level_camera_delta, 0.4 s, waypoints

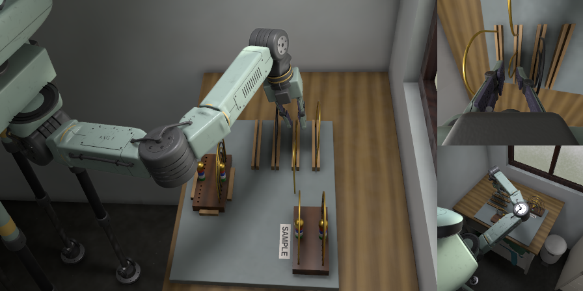R 95 1006 991, 24 97 -3, -97 24 10, 24. Base. Camera 1126, -7 74 67, 100 10 0

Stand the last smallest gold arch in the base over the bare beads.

R500499500500502500476 B500500500
